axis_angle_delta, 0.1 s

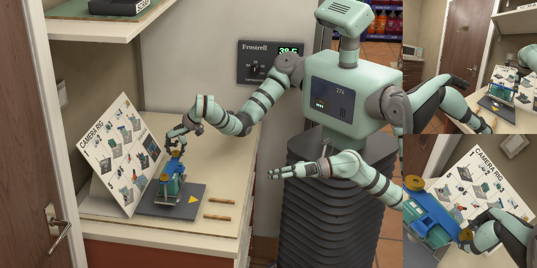R 601 -234 162, 0 -1 -100, 66 -75 0, 14, tips 11 22 105, 13 58 105, 6 37 60. L 434 88 183, 26 -86 -45, -95 -16 -25, 81, tips 13 10 103, 18 -89 104, 3 -89 105. Base. Camera 1340 871 952, -54 -70 -48, -79 61 -1

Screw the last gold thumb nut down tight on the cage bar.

right position: 0.0 0.0 0.0; gripper: 1.6; thumb: 0.3 -0.3 0.0; index: -0.2 0.3 0.0; middle: 0.0 0.0 0.0
left position: 0.0 0.0 0.0
